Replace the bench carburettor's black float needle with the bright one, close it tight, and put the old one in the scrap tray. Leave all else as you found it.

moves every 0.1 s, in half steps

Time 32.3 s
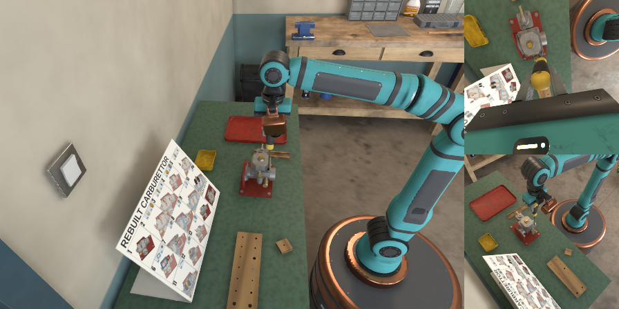C542 R529653443500600500600500496031

R502498500500366500500
R502498500500364500500
R504498500500364500500
R504494500500392500500
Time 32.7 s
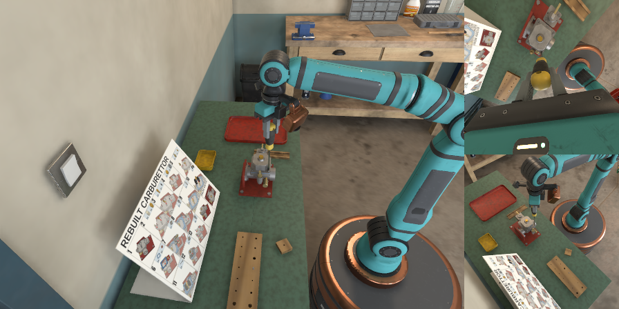C542 R529653443500600500571500570031

R504490500500438500500
R502488500500502500500
R502490500500558500500
R500494498500598500500
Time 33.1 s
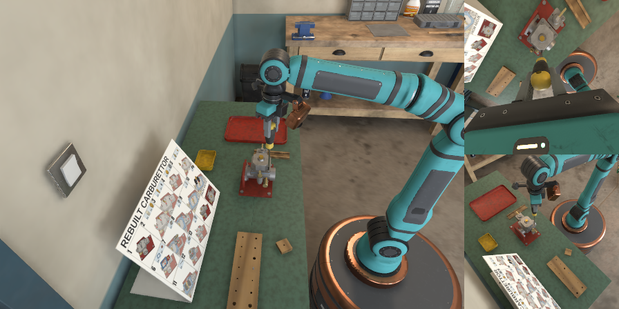C542 R529652443500600500573500568031

R500496498500620500500
R500498498500628500500
R502498500500632500500
R502498500500634500500
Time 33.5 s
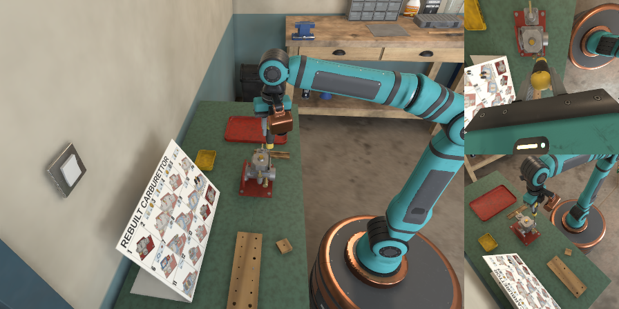C542 R528652443500600500600500508031

R502496502500634502500
R502496502500634502500
R502496502500634502500
R502498500500634500500
